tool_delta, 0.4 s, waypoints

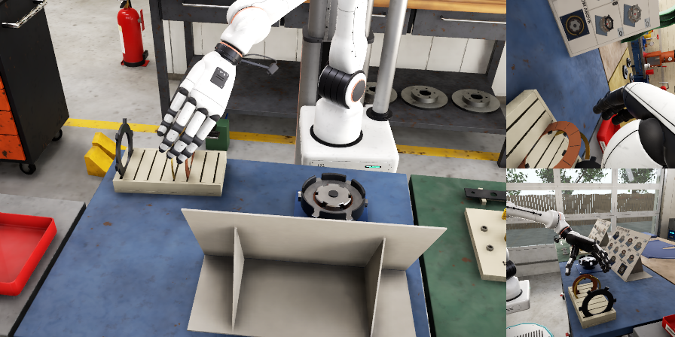R -154 703 1062, -60 79 11, -8 8 -99, 136, tips 21 -25 170, 30 157 172, 5 157 173, -18 158 168, -39 141 149. Base. Camera 850, 0 61 79, 100 -1 0

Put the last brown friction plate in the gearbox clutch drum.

R541493553499500500494t500514507i500482506m500481505r500481504l500493503 B500500500
